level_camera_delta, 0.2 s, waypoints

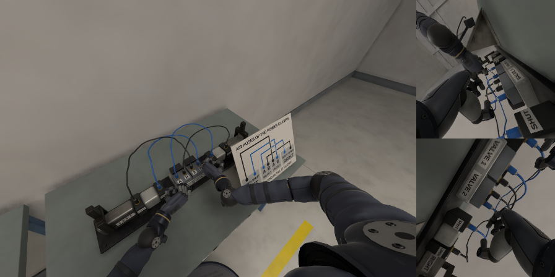R 29 616 461, 24 13 96, -97 5 24, 16, tips 18 25 106, 17 69 107, 6 44 74, -10 40 66, -21 39 59. L -137 621 329, -24 10 97, -97 7 -24, 16, tips 17 -25 106, 17 -68 108, 7 -44 74, -10 -40 66, -21 -39 59. Base. Camera 746, 0 71 70, 100 0 0

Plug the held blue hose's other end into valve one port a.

R496474475501497502499t500500500i500500500m500500500r500500500l501500500 L495485474497502498501t500500500i500500500m500500500r500500500l500500500 B500500500
